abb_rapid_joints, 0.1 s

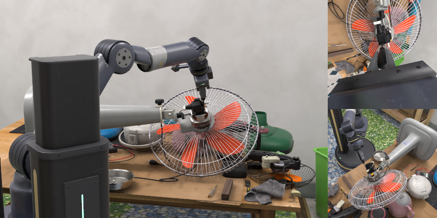R joints 85 51 34 23 63 31, 204 -707 358, 40 -49 -77, 73 -33 59, 21. Torso joints 321. Camera -1120 415 683, 79 -57 -22, -58 -82 1
MoveAbsJ [84.7,50.7,34.0,23.5,63.1,30.5], vmax, fine, tool0;
g_MoveTo 20.5;
Set_torso [320.8];

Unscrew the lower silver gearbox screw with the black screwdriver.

MoveAbsJ [84.6,51.3,33.4,23.5,63.5,0.5], vmax, fine, tool0;
g_MoveTo 0.2;
